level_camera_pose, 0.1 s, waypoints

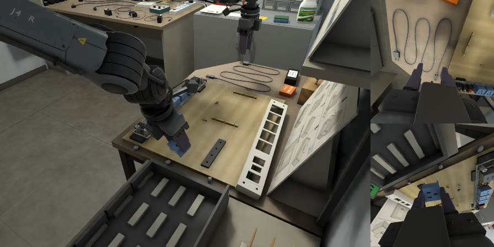R -29 425 457, 26 93 25, -69 -1 73, 39. L 228 388 953, 0 100 0, -51 0 -86, 47. Base. Camera 531, -2 63 78, 100 3 0
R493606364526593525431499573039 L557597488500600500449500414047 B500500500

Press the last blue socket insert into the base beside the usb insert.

R490606371529595510468500595000
